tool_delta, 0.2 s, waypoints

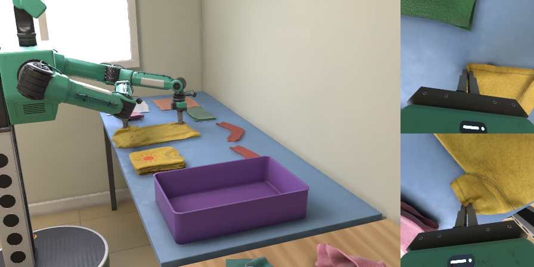R -413 726 2137, -1 100 -4, -15 -4 -99, 4. L -121 726 2182, 1 100 -3, 36 -3 -93, 4. Base. Camera 740, -1 34 94, 100 2 0

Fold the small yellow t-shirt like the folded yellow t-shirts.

R502503494500500501502 L499501499500500500502 B500500500
